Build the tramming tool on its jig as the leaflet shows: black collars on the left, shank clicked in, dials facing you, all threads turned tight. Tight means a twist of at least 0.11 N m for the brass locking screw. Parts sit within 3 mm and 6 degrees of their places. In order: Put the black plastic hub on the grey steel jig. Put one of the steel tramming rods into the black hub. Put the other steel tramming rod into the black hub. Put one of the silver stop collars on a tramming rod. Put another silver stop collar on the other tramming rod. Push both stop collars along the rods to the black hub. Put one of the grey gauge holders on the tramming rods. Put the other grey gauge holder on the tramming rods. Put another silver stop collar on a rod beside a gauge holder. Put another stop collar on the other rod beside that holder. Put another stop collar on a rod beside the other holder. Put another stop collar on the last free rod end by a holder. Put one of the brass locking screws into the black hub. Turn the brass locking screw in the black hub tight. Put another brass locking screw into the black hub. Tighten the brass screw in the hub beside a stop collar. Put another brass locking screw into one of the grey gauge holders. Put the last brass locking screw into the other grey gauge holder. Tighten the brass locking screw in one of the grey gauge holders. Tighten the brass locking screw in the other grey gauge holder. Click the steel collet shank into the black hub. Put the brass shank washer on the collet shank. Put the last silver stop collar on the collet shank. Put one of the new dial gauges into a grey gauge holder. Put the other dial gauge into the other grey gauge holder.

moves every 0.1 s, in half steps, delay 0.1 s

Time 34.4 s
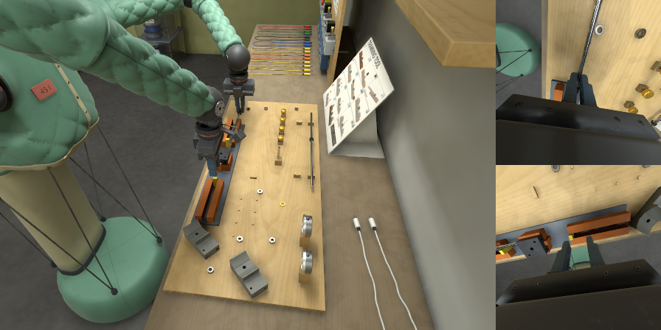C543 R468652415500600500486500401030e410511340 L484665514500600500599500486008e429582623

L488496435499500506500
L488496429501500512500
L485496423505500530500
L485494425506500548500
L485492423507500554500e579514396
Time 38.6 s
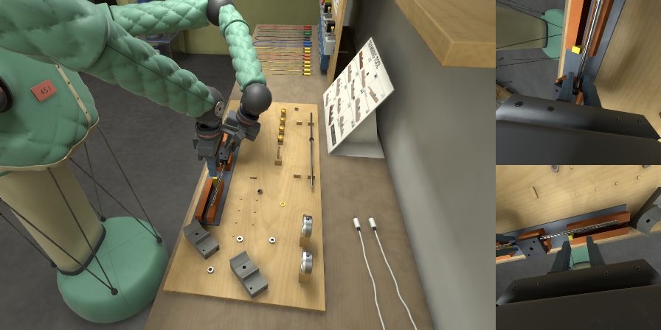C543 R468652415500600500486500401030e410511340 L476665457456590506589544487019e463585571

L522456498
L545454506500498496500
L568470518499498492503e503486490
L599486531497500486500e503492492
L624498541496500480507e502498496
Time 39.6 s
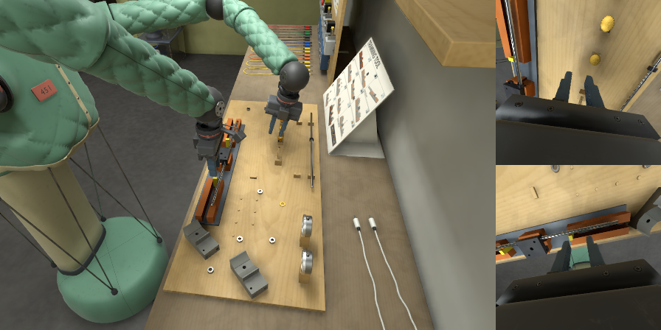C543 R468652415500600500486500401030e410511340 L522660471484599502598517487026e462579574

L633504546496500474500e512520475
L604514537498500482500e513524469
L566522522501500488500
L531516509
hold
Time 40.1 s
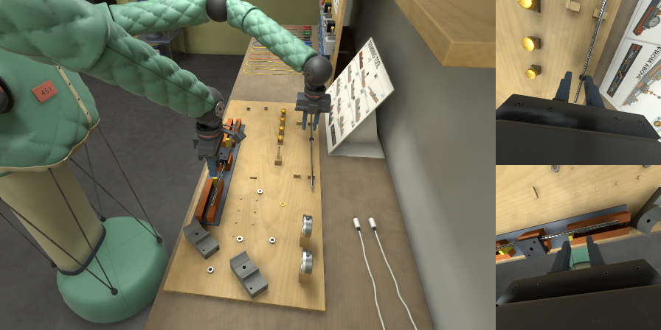C543 R468652415500600500486500401030e409512340 L549664480499600500599501486026e463582571

hold
hold
hold
hold
hold
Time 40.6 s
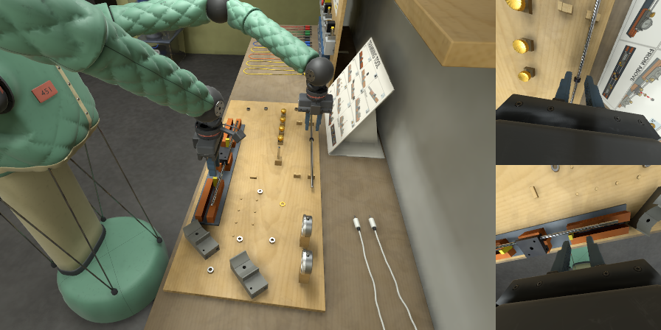C543 R468652415500600500486500401030e409512340 L549664480500600500599500486026e463582571

hold
hold
hold
L498496500
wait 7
L496496498
hold
hold
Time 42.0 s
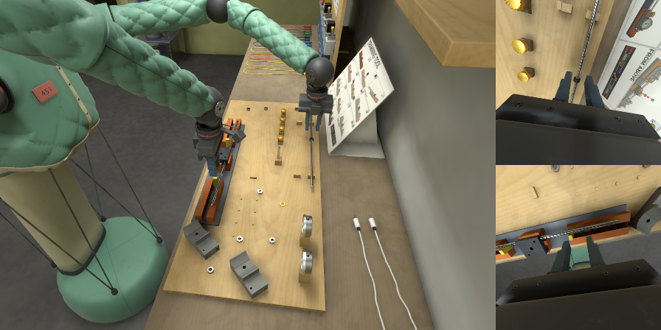C543 R468652415500600500486500401030e409512340 L549664480500600500599500486026e463582571

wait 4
L500514498
L502530498
L502542498
L500536498498500500500
L498522498
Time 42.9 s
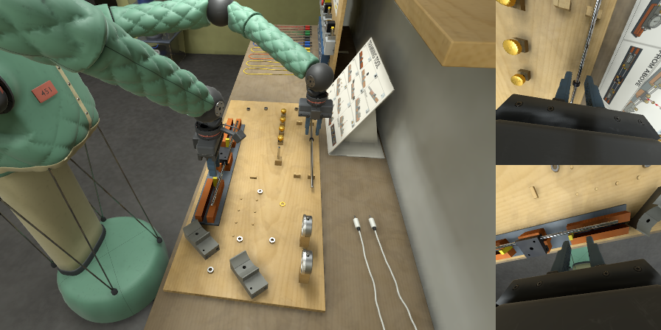C543 R468652415500600500486500401030e409512340 L550671479500600500599500486026e464587570

hold
hold
hold
L498496500500500500475
hold
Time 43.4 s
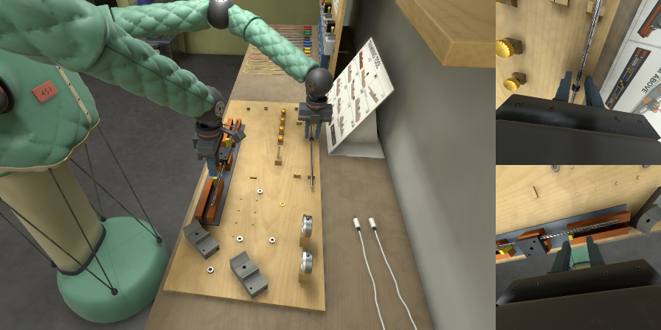C543 R468652415500600500486500401030e409512340 L550673479500600499599500486026e464587570

hold
hold
hold
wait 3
L498470498e507494483
Re518508504 L496442500e505478486
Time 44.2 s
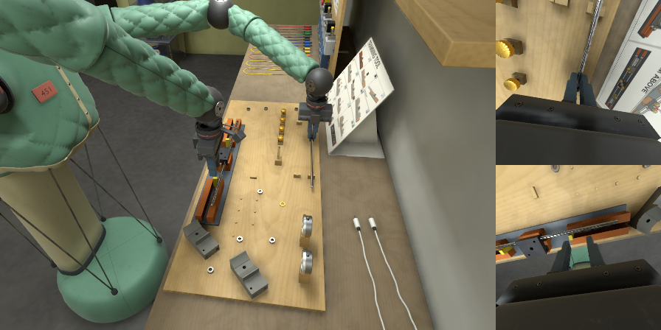C543 R468652415500600500486500401030e410511340 L550672480499600499599500486008e464587570

L490410503e502466496
L475406510e495470510
L442400529e480458544
L406420549
L379454565
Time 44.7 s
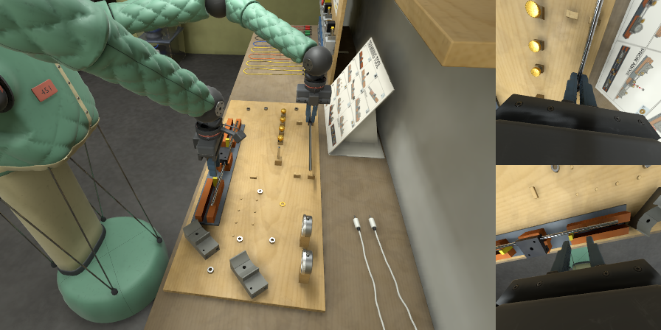C543 R468652415500600500486500401030e410511340 L542652484500600500599500486008e458574583

L370478570500500502500e448496595
L366494570e441500598
L366496568e436502594
L364500569e432506591
L364498569e426512591
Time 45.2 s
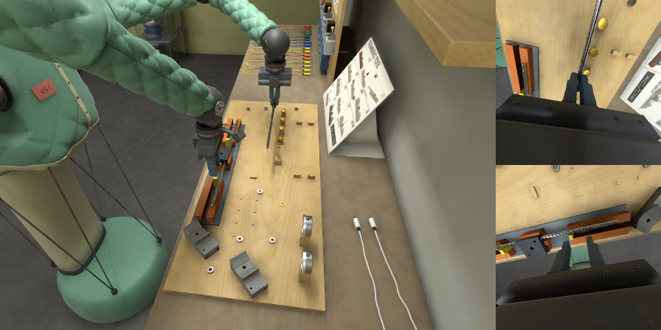C543 R468652415500600500486500401030e410511340 L509648501501600500599499486008e440572610

L365508566e427518581
L373522564e428522573
L396548552e443530555
L425564537
L461568518
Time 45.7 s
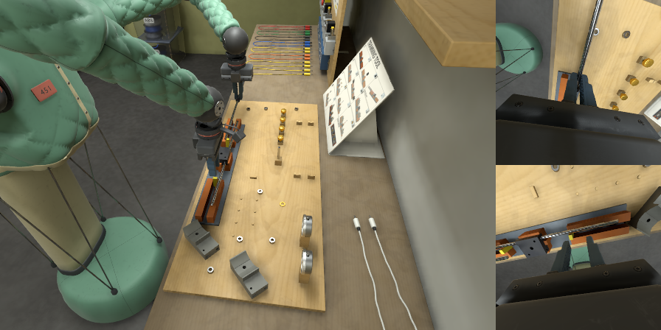C543 R468652415500600500486500401030e410512340 L479655517500600500599500486008e422578629

L484558505
L496534498
hold
hold
hold
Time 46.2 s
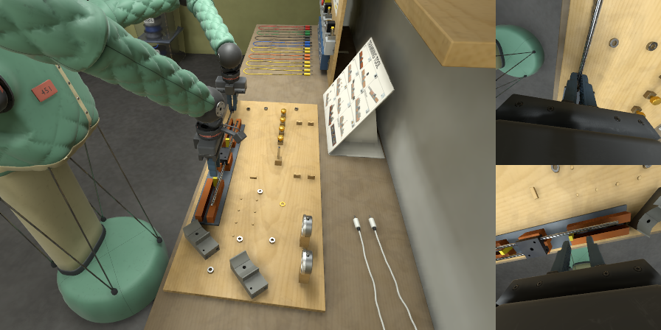C543 R468652415500600500486500401030e410512340 L476665519500600500599500486008e421582629

hold
hold
hold
hold
L498496498
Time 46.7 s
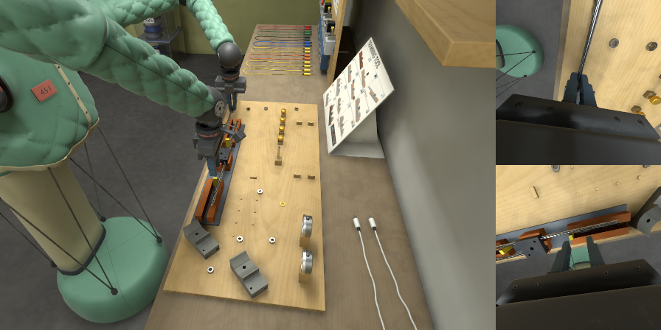C543 R468652415500600500486500401030e410512340 L476665519500600500599500486008e422582629

L498496496
hold
hold
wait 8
L498496496
L499494492
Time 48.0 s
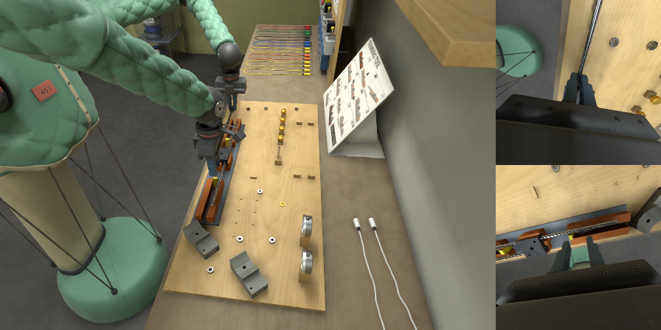C543 R468652415500600500486500401030e410512340 L476665518500600500599500486008e422582629

L499494488
L497494486
L495496488
L495496488
L497496490
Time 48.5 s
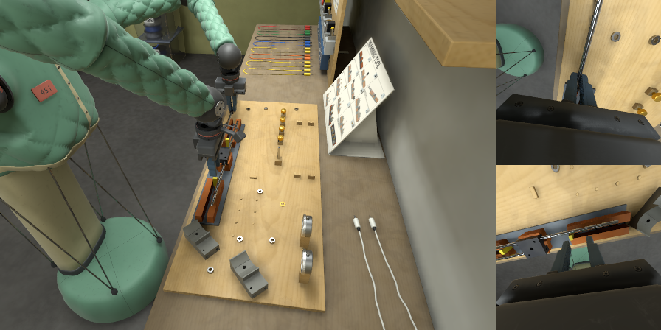C543 R468652415500600500486500401030e410512340 L476665516500600500599500486008e424582627

L497496492
hold
hold
hold
L494496478e524496478
L492498457498500498500e535494469
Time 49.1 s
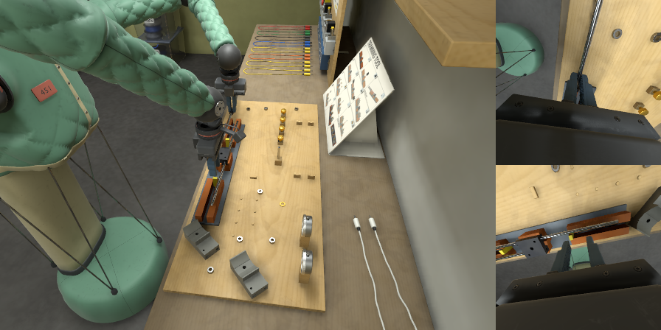C543 R468652415500600500486500401030e410511340 L476665515500600500599500486008e425581626

L490498437497500494500
L488498431497500488500
L487494423495500470500
L489494425494500452500
L489494425493500446500e538512458
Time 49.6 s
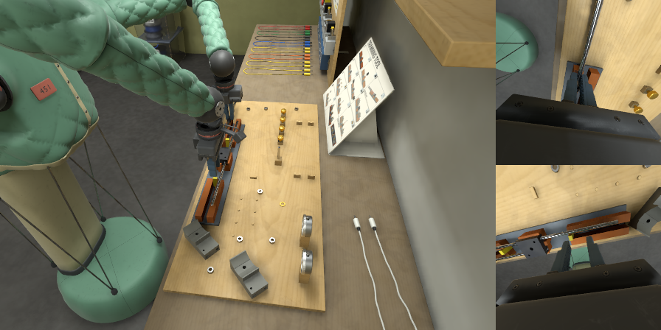C543 R468652415500600500486500401030e410511340 L474665498514599497598486487008e434581618

L487492423494500450500e547512446
L487492423495500468500e553512437
L487494423497500484500e554514431
L487496423e554506429
L487494423
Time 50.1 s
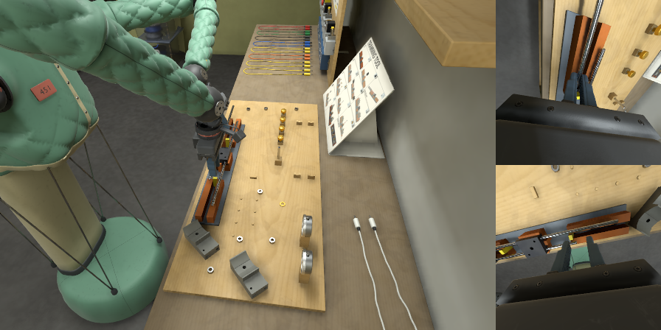C543 R468652415500600500486500401030e410511340 L471665479543590494589457488008e447583602

L487494425498500500500
L487496427
L488498437
L491498449
L493498468498500498500
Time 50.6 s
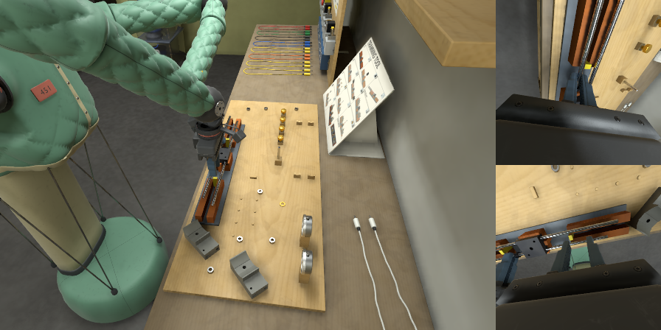C543 R468652415500600500486500401030e410511340 L469665460543590493589457488008e458585585

hold
hold
L498496500
Le502496496
hold
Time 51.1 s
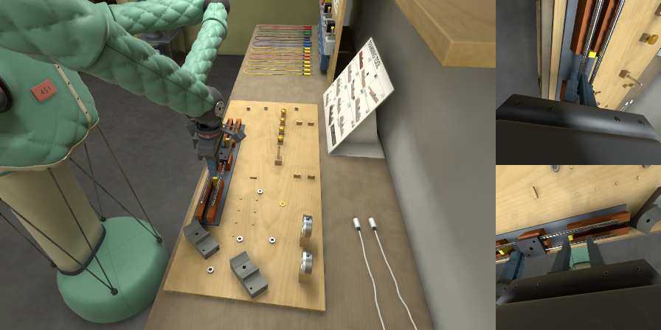C543 R468652415500600500486500401030e410511340 L469665459543590493589456488008e458585583

L498496496
L497496494
L497496492
L497496490
L498496500
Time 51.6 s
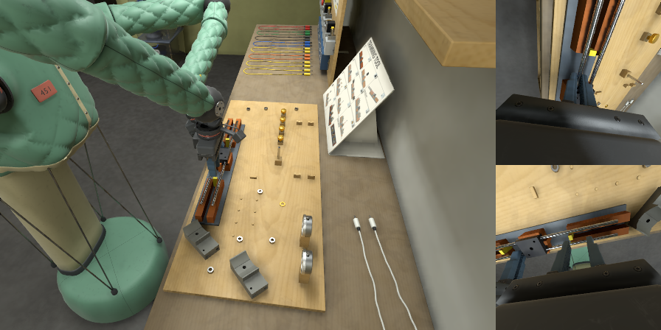C543 R468652415500600500486500401030e410511340 L468665458543590493589456488008e459584582

hold
hold
hold
hold
hold
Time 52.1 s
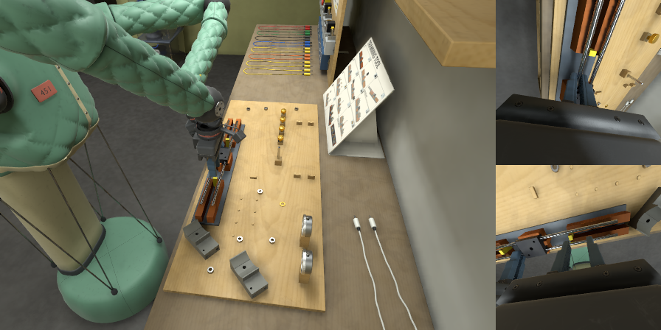C543 R468652415500600500486500401030e410511340 L468665458543590493589456488008e459584583

L498498500500500500511
hold
hold
L498496498
hold
hold
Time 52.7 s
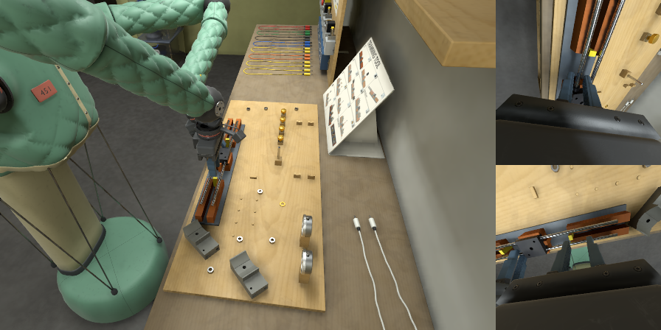C543 R468652415500600500486500401030e410511340 L469665458543590493589456488019e459584583

hold
hold
L498498500
L496498502
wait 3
R508504477502502504500e510552455 L488474501
R520514450503506508497e506592413 L480450504500500502500
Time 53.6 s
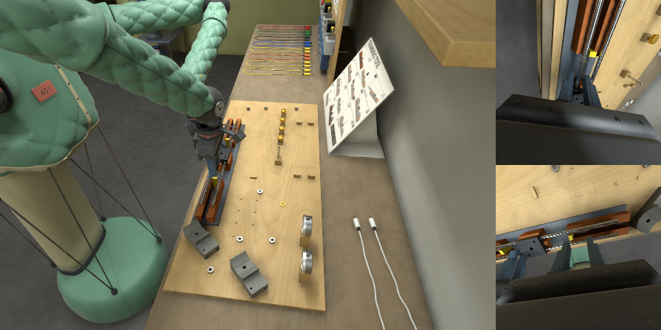C543 R468652415500600500486500401030e410514337 L468665458543590493589456488019e458584583

R531524417507512515500e500622390 L495434516503500512500
R539530398510516525500e496644386 L519434532506500526500
R542532390511522533500e498636410 L539436551508500543500
R540532390510524539500e507616443 L545438556509500555500
R543530394507522537500e505622449 L547438556507500552500
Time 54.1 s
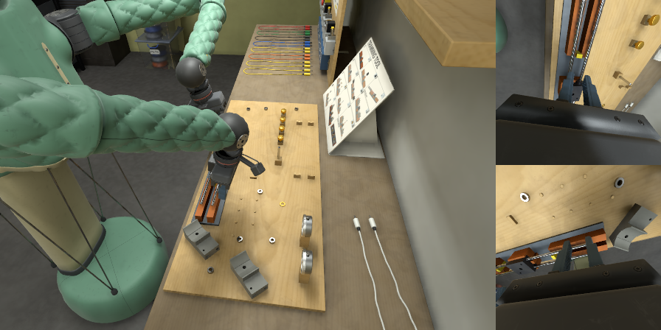C543 R478659391480598509473503404027e407543312 L472650466523597497596477487019e452574593

R541530400507518530500e503644447 L543444548506500540500
R529534421504512518497e505626463 L525468528504500520500
R517534448501506510500e511578489
R506522475
L496498504500500500500
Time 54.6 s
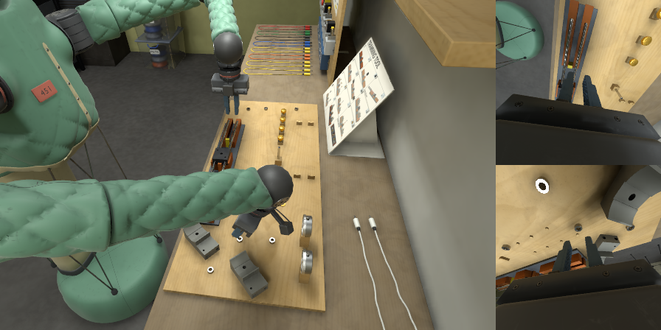C543 R486668371462591516461500408024e406566303 L479641473500600500599500486019e450571596

hold
R500496504
L500498500
hold
hold
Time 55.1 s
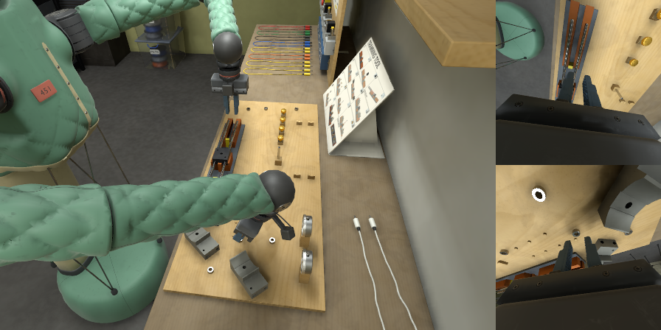C543 R486668371462591516461500408024e406566303 L479641474500600500599500486019e450571596

hold
R498494504
L498498504
R498496504 L498498504
hold
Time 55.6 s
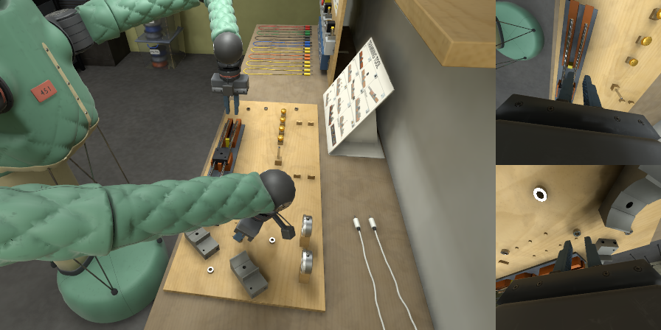C543 R486668371462591516461500408024e406566303 L479641474500600500599500486019e450571596

hold
hold
R498510502
R496522502
R496530502500502500500
R498528502
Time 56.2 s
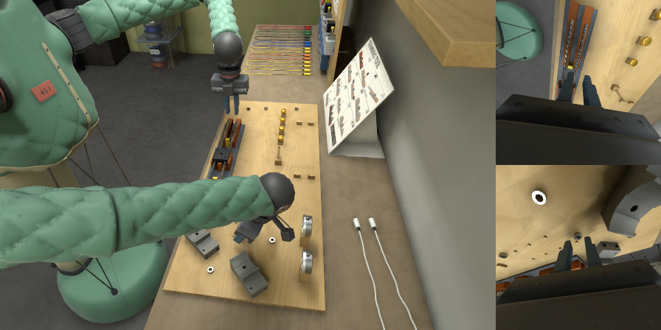C543 R486672371462591516461500408024e407568304 L479641474500600500599500486019e450571596

R498518502
hold
hold
R498472500
R498450500
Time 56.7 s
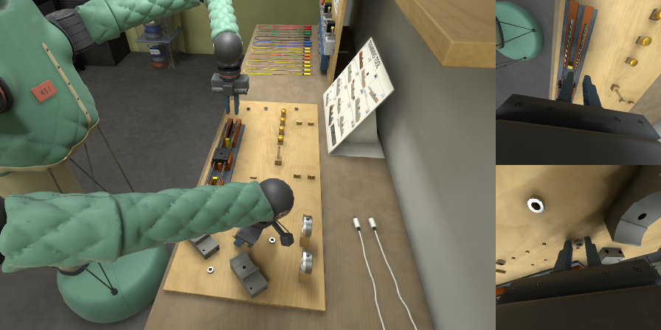C543 R486674372462591516461500408024e407569304 L479641474500600500599500486019e450571596

R500458500500500498500
R498484498
hold
hold
hold
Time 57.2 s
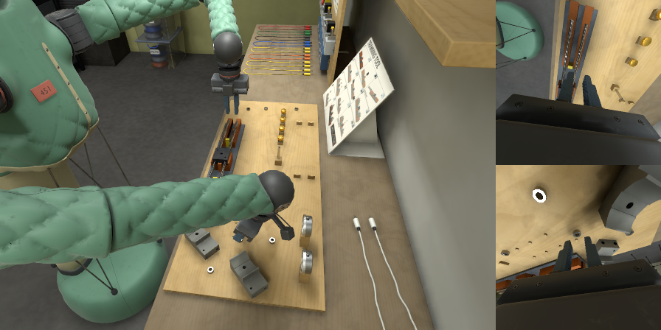C543 R486669371463591516461500408024e406567303 L479641474500600500599500486019e450571596

hold
hold
R498508502498498500500
R500522502
R500530502
R500526500e522518516
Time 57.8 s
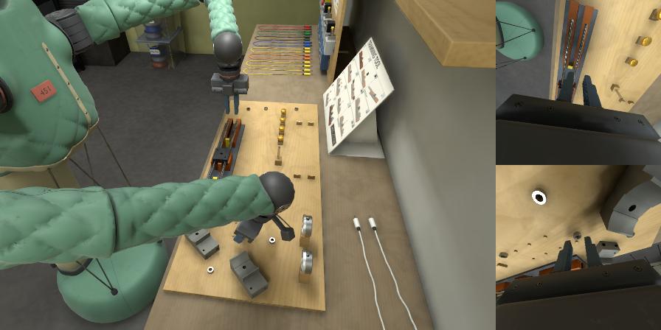C543 R486672371463591515461500408024e407569304 L479641474500600500599500486019e450571596

R498514500
hold
hold
R498472502
R498452502
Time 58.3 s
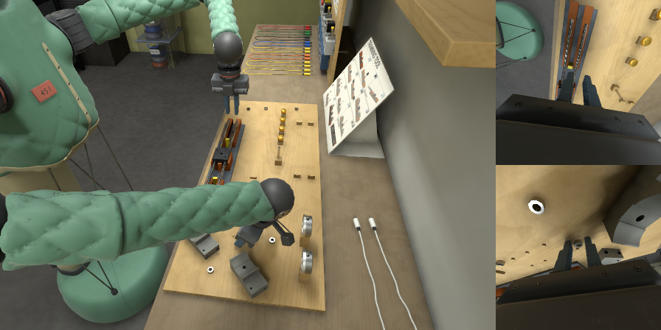C543 R486675371463591515461499408024e408568304 L479641474500600500599500486019e450571596

R498458502
hold
R498496500502502500500
hold
R498498500500500500500
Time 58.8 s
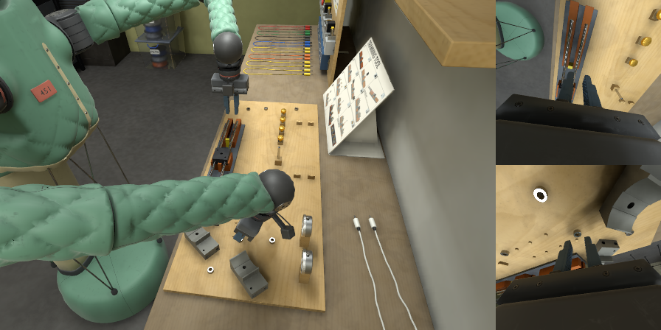C543 R487669371463592516461500408024e406566303 L479641474500600500599500486019e450571596

hold
hold
hold
R496508502
R496520502
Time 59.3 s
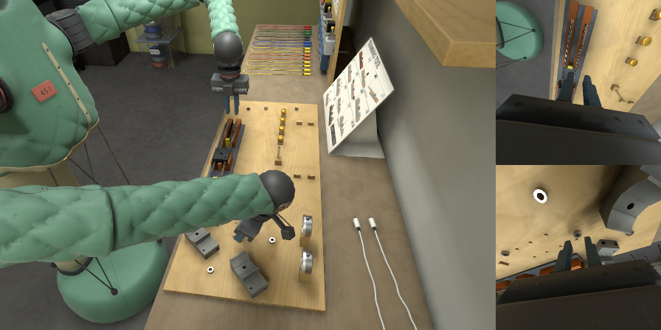C543 R486669371463592516461500408024e406567303 L479641474500600500599500486019e450571596

R496528502
R498526500
R498516500
R498504500500500500500
hold
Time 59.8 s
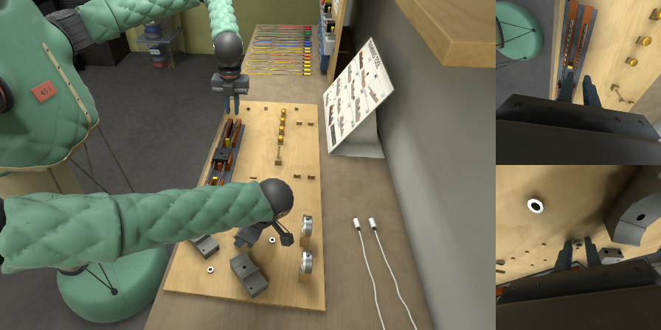C543 R486675371463591516461500408024e407570304 L479641474500600500599500486019e450571596

hold
R498496502500500500482
hold
hold
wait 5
R498474500
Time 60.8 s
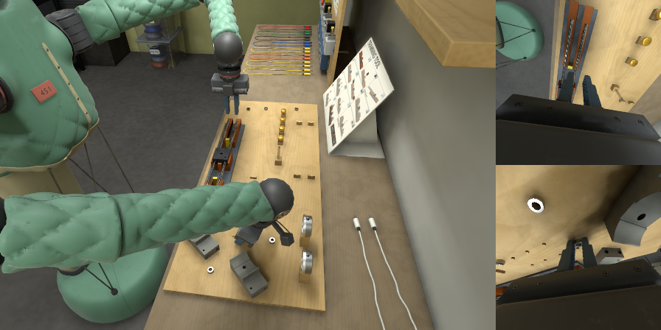C543 R486675371463591516461500408015e407570304 L479641474500600500599500486019e450571596

R496452502502498498500e500484504
R485448511519484490500e483498486
R470464523539466482500e461524463
R464482525554452473500e449556450
R468490525559446463500e441566447
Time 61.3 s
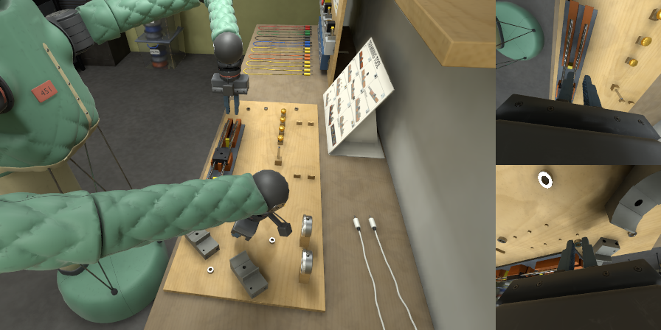C543 R483666374467591526477519405015e398571296 L479641474500600500599500486019e450571596

R474494522560446456500e439568451
R478494522558448451500
R482492522553450447500
R482492522551452441500
R482492522548454435500
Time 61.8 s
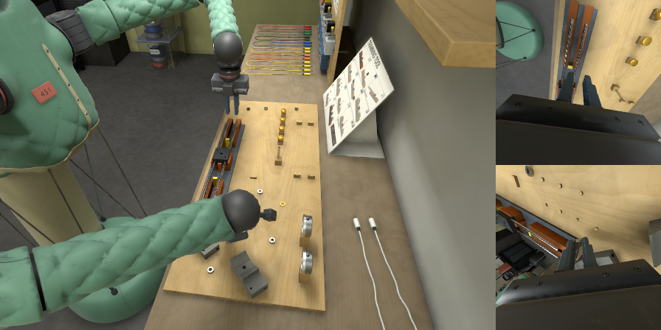C543 R477665380483580558537559429015e380587283 L479641474500600500599500486019e450572596

R480490520546458432500
R480490520544462428500e448562481
R478490520539464424500
R474488522535470421500
R468490525533474421500
